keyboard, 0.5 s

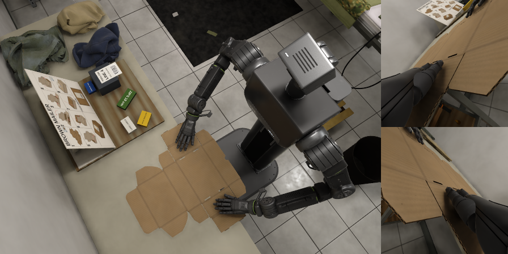R 37 1402 464, -9 97 -22, -34 -24 -91, 27, tips 47 87 63, 24 122 78, 3 132 81, -15 123 79, -33 102 73. L 241 1401 135, -24 97 2, 96 24 -10, 26, tips 46 -87 63, 23 -121 80, 4 -130 83, -15 -122 81, -33 -104 71. Base. Camera 2189, 3 94 35, 100 -3 0

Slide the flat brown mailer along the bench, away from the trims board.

R> d1 x15 index -1 -1 2 middle 1 -6 5 ring 0 -2 2 little 0 -1 1 L> d1 r1 x15 index 0 -1 0 middle -1 1 1
